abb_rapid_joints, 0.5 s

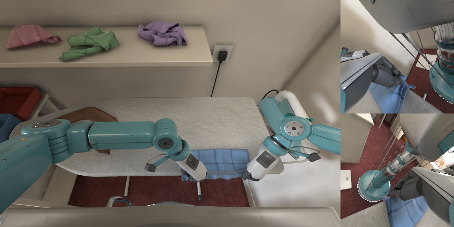R joints 40 69 -72 113 100 -68 -98, 243 -275 899, 0 0 -100, -63 77 0, 0, tips 13 41 125, 21 48 125, 5 49 127. L joints 53 15 -90 103 71 -57 -37, 238 -72 899, 1 0 -100, 48 88 0, 0, tips 13 -40 125, 22 -46 124, 4 -49 125. Torso joints 411. Base. Head 0 54. Camera 110 0 1457, 58 0 -81, 0 -100 0
T_ROB_R: MoveAbsJ [40.3,69.2,-71.8,112.8,100.0,-68.4,-98.3], vmax, fine, tool0;
T_ROB_R: g_MoveTo 0.0;
T_ROB_R: Set_thumb [13.4,41.3,124.7];
T_ROB_R: Set_index [20.9,47.7,124.8];
T_ROB_R: Set_middle [5.2,48.9,126.8];
T_ROB_L: MoveAbsJ [53.5,14.8,-90.0,102.8,70.8,-57.4,-36.5], vmax, fine, tool0;
T_ROB_L: g_MoveTo 0.0;
T_ROB_L: Set_thumb [12.7,-39.9,125.0];
T_ROB_L: Set_index [21.7,-46.4,124.4];
T_ROB_L: Set_middle [4.3,-48.9,125.1];
Set_torso [410.8];
Set_base [0.0,0.0,0.0];
Set_head [-0.1,54.4];

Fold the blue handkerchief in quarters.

T_ROB_R: MoveAbsJ [40.4,69.1,-71.8,112.7,100.0,-68.5,-98.3], vmax, fine, tool0;
T_ROB_R: g_MoveTo 19.6;
T_ROB_R: Set_thumb [14.9,27.6,124.2];
T_ROB_R: Set_index [21.2,66.1,125.0];
T_ROB_R: Set_middle [4.3,65.8,125.0];
T_ROB_L: MoveAbsJ [53.5,14.8,-90.0,102.7,70.9,-57.4,-36.6], vmax, fine, tool0;
T_ROB_L: g_MoveTo 19.3;
T_ROB_L: Set_thumb [15.9,-28.4,124.3];
T_ROB_L: Set_index [20.9,-65.5,125.6];
T_ROB_L: Set_middle [3.7,-65.8,125.7];
